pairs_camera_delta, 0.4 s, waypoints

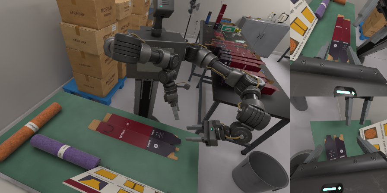R 173 89 723, 29 94 18, -24 26 -94, 110. L 214 180 656, -85 16 50, 31 -62 72, 56. Base. Camera 786, 9 -73 -68

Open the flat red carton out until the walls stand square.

R: position x=-16 y=+107 z=+85 | L: position x=-19 y=+112 z=+78 rotation rx=+0.3 ry=-0.6 rz=+0.2 | base forward=+0 left=+0 turn_left=+0.0
